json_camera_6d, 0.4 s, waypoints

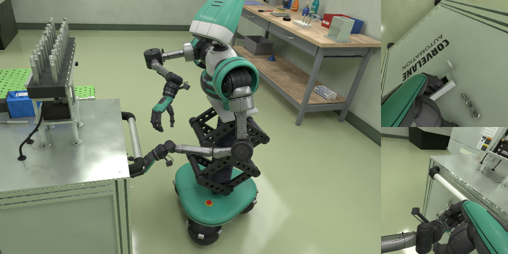R -110 -1 1338, 16 94 30, -73 32 -61, 47, tips 15 16 125, 21 78 126, 4 78 126, -12 78 122, -27 80 110. L -293 182 1335, -94 -4 -35, 21 -85 -48, 78, tips 15 -1 125, 21 -95 126, 4 -93 126, -13 -95 122, -26 -89 108. Camera 1041, 8 -84 -53
{"right": {"position": [-0.110, -0.001, 1.338], "rotation": [0.667, 0.126, -0.735, -0.728, 0.320, -0.606], "gripper": 0.047, "thumb": [0.015, 0.016, 0.125], "index": [0.021, 0.078, 0.126], "middle": [0.004, 0.078, 0.126], "ring": [-0.012, 0.078, 0.122], "little": [-0.027, 0.080, 0.110]}, "left": {"position": [-0.293, 0.182, 1.335], "rotation": [0.282, 0.522, -0.805, 0.214, -0.852, -0.478], "gripper": 0.078, "thumb": [0.015, -0.001, 0.125], "index": [0.021, -0.095, 0.126], "middle": [0.004, -0.093, 0.126], "ring": [-0.013, -0.095, 0.122], "little": [-0.026, -0.089, 0.108]}}

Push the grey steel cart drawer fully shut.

{"right": {"position": [-0.111, -0.001, 1.338], "rotation": [0.667, 0.125, -0.735, -0.728, 0.321, -0.606], "gripper": 0.048, "thumb": [0.015, 0.016, 0.125], "index": [0.021, 0.078, 0.126], "middle": [0.004, 0.078, 0.126], "ring": [-0.012, 0.078, 0.122], "little": [-0.027, 0.080, 0.110]}, "left": {"position": [-0.256, 0.176, 1.348], "rotation": [0.281, 0.529, -0.801, 0.200, -0.849, -0.490], "gripper": 0.091, "thumb": [0.014, 0.004, 0.125], "index": [0.021, -0.098, 0.126], "middle": [0.003, -0.104, 0.124], "ring": [-0.013, -0.099, 0.122], "little": [-0.026, -0.089, 0.108]}}
